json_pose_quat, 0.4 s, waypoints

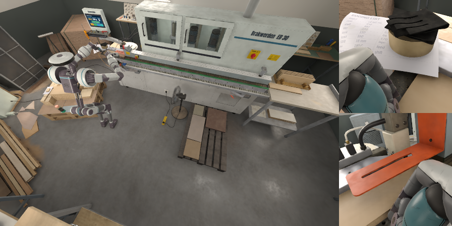R 980 -130 914, 56 36 -74, 52 -86 -3, 0, tips 29 53 100, 26 58 153, 9 55 93. L 1058 171 920, 21 -44 -87, -75 -64 14, 0, tips 29 -55 100, 25 -66 155, 9 -55 93. Base. Camera -955 -1358 2154, 54 5 -84, 12 -99 1
{"right": {"position": [0.980, -0.130, 0.914], "rotation": [0.107, -0.901, -0.246, -0.341], "gripper": 0.000, "thumb": [0.029, 0.053, 0.100], "index": [0.026, 0.058, 0.153], "middle": [0.009, 0.055, 0.093]}, "left": {"position": [1.058, 0.171, 0.920], "rotation": [0.165, 0.885, -0.391, 0.190], "gripper": 0.000, "thumb": [0.029, -0.055, 0.100], "index": [0.025, -0.066, 0.155], "middle": [0.009, -0.055, 0.093]}, "base": [0.000, 0.000, 0.000]}

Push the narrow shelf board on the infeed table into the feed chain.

{"right": {"position": [0.985, -0.133, 0.912], "rotation": [0.108, -0.901, -0.244, -0.343], "thumb": [0.029, 0.054, 0.100], "index": [0.024, 0.070, 0.156]}, "left": {"position": [1.044, 0.078, 0.916], "rotation": [0.167, 0.884, -0.394, 0.187], "thumb": [0.030, -0.055, 0.099], "index": [0.026, -0.057, 0.153]}, "base": [0.000, 0.000, -0.002]}
